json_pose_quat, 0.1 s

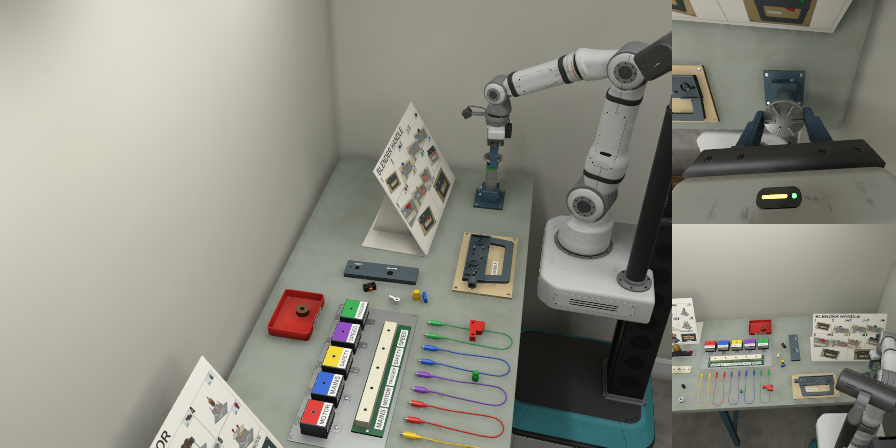R 348 -103 153, 0 0 -100, 13 -99 0, 55. Base. Camera 202 1760 1269, 27 -76 -59, -95 -30 -5
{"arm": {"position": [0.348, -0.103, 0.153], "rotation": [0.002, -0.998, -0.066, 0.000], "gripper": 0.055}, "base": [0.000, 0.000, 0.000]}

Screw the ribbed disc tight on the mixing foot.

{"arm": {"rotation": [0.002, -0.999, 0.049, 0.000], "gripper": 0.045}}
